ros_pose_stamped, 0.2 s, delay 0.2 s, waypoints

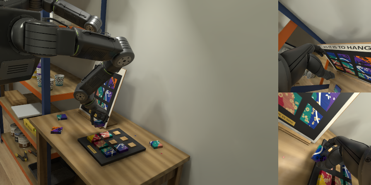R 461 -139 73, -1 0 -100, 87 -50 -1, 45, tips 12 11 105, 20 69 105, 6 69 105, -9 35 47, -18 35 43. L 594 -1 373, 0 0 -100, -87 -50 0, 65, tips 12 0 105, 20 -78 105, 5 -78 105, -8 -34 55, -18 -33 50. Base. Camera -392 -788 607, 85 43 -31, 48 -87 11
right_pose: {position: {x: 0.4612, y: -0.1392, z: 0.0729}, orientation: {x: -0.866, y: -0.501, z: 0.004, w: 0.003}}
right_gripper: {position: 0.0452}
right_thumb: {thumb_x: 0.0121, thumb_y: 0.0108, thumb_z: 0.1046}
right_index: {index_x: 0.0196, index_y: 0.0686, index_z: 0.1052}
right_middle: {middle_x: 0.0055, middle_y: 0.0686, middle_z: 0.1049}
right_ring: {ring_x: -0.0086, ring_y: 0.0352, ring_z: 0.0469}
right_little: {little_x: -0.0182, little_y: 0.0348, little_z: 0.0429}
left_pose: {position: {x: 0.5943, y: -0.0012, z: 0.3725}, orientation: {x: 0.866, y: -0.499, z: 0.001, w: 0.000}}
left_gripper: {position: 0.0654}
left_thumb: {thumb_x: 0.0125, thumb_y: -0.0003, thumb_z: 0.1046}
left_index: {index_x: 0.0197, index_y: -0.0782, index_z: 0.1053}
left_middle: {middle_x: 0.0055, middle_y: -0.0783, middle_z: 0.1055}
left_ring: {ring_x: -0.0083, ring_y: -0.0338, ring_z: 0.0551}
left_little: {little_x: -0.0182, little_y: -0.0333, little_z: 0.0496}
base: {forward: 0.0000, left: 0.0000, turn_left: 0.000}

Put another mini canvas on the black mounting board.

right_pose: {position: {x: 0.4668, y: -0.1775, z: 0.0721}, orientation: {x: -0.734, y: -0.679, z: 0.002, w: 0.003}}
right_gripper: {position: 0.0307}
right_thumb: {thumb_x: 0.0135, thumb_y: 0.0247, thumb_z: 0.1026}
right_index: {index_x: 0.0189, index_y: 0.0607, index_z: 0.1045}
right_middle: {middle_x: 0.0054, middle_y: 0.0605, middle_z: 0.1034}
right_ring: {ring_x: -0.0083, ring_y: 0.0349, ring_z: 0.0471}
right_little: {little_x: -0.0179, little_y: 0.0348, little_z: 0.0429}
left_pose: {position: {x: 0.5941, y: -0.0014, z: 0.3727}, orientation: {x: 0.867, y: -0.499, z: 0.001, w: 0.000}}
left_gripper: {position: 0.0653}
left_thumb: {thumb_x: 0.0125, thumb_y: -0.0002, thumb_z: 0.1046}
left_index: {index_x: 0.0197, index_y: -0.0784, index_z: 0.1053}
left_middle: {middle_x: 0.0055, middle_y: -0.0784, middle_z: 0.1055}
left_ring: {ring_x: -0.0084, ring_y: -0.0338, ring_z: 0.0544}
left_little: {little_x: -0.0181, little_y: -0.0333, little_z: 0.0497}
base: {forward: -0.0005, left: 0.0001, turn_left: -0.001}
